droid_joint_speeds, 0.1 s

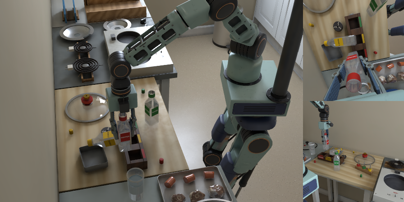R joints -53 40 -32 91 25 56 88, 491 284 1019, 0 2 -100, -96 -27 -1, 45. Torso joints 436. Base. Camera 378 1264 1972, 1 -77 -64, -100 -1 0

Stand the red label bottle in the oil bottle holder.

[-0.18, -0.02, 0.01, 0.35, 0.04, -0.30, 0.18, 0.74, 0.000, 0.000, 0.000, 0.00]
